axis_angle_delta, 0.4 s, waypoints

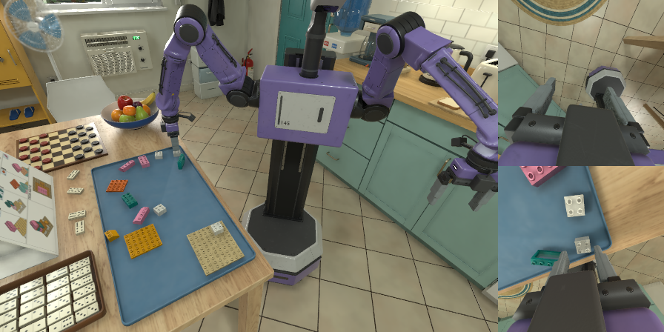R 109 -535 64, 0 1 -100, -89 -45 -1, 49. L 443 406 241, 0 0 -100, 0 -100 0, 94. Base. Camera 1012 -57 720, -78 -12 -62, -18 98 3

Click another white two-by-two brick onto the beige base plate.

right position: -0.4 -0.2 -3.9; rotation: -0.36 0.37 -0.86 1.2
left position: 0.0 0.1 0.0
base: 0.0 0.0 0.0
